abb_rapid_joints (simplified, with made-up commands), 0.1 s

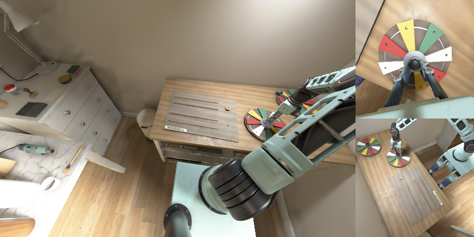R joints 51 55 15 77 -16 50 -79, 479 -392 855, 0 0 -100, 74 -68 0, 32. Torso joints 384. Base. Camera -11 145 1506, 53 8 -84, 14 -99 0
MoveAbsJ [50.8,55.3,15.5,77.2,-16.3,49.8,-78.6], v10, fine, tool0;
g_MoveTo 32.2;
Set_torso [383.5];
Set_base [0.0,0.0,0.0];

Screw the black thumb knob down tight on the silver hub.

MoveAbsJ [47.2,54.7,9.7,76.7,-10.6,49.1,-53.4], v300, fine, tool0;
g_MoveTo 0.0;
